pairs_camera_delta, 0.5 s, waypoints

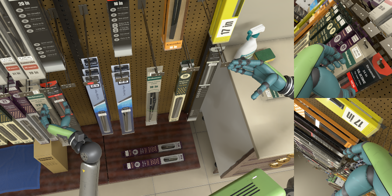R 288 -56 893, -88 30 -36, -41 -86 30, 96, tips 15 -12 123, 21 106 124, 4 106 125, -13 107 122, -28 104 102. L -336 31 1107, -21 -87 45, 98 -18 11, 56, tips 15 -11 125, 21 -82 125, 4 -82 125, -12 -83 122, -27 -85 109. Camera 2260, 2 -44 -90

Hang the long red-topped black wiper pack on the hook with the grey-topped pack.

R: position x=+0 y=-1 z=+1 | L: position x=-12 y=-47 z=+25 rotation rx=+0.1 ry=-3.5 rz=-7.4 grip=+1 thumb thumb_x=+0 thumb_y=+1 thumb_z=+0 index index_x=+0 index_y=-1 index_z=+0 middle middle_x=+0 middle_y=+0 middle_z=+0 ring ring_x=+0 ring_y=+0 ring_z=+0
